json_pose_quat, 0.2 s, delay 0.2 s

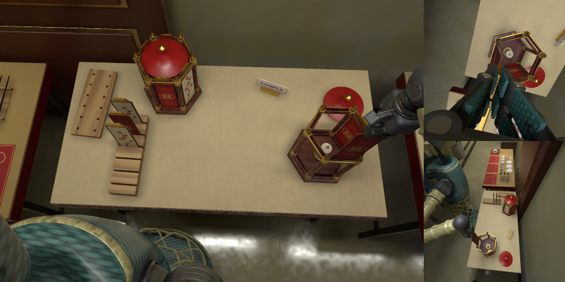R 526 -583 488, 2 0 -100, 99 15 2, 4. Base. Camera 156 -255 1252, 33 8 -94, 19 -98 -1
{"arm": {"position": [0.526, -0.583, 0.488], "rotation": [0.007, 0.652, 0.759, 0.004], "gripper": 0.004}, "base": [0.000, 0.000, 0.000]}

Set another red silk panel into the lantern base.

{"arm": {"position": [0.525, -0.583, 0.479], "gripper": 0.000}}
